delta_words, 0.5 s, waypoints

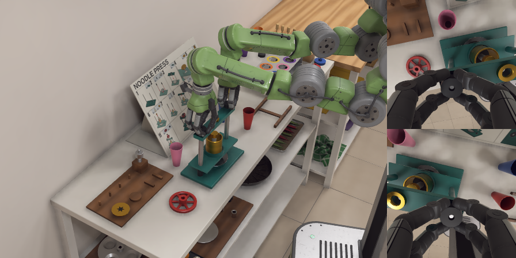R 130 999 1415, 0 100 0, 33 0 94, 2, tips 19 -9 145, 18 9 145, -18 10 146, -18 -10 146. L 36 999 1272, 0 100 0, 72 0 69, 4, tips 19 10 146, 18 -10 146, -18 -9 146, -18 10 146. Base. Camera 1216, 1 62 79, 100 -1 0

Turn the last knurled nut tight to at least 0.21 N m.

R near 1 tipaway 0 open 23t499489501i500512501m500512501r500489501 L up 1 open 6t500503500i500497500m500496500r500503500 B500500500
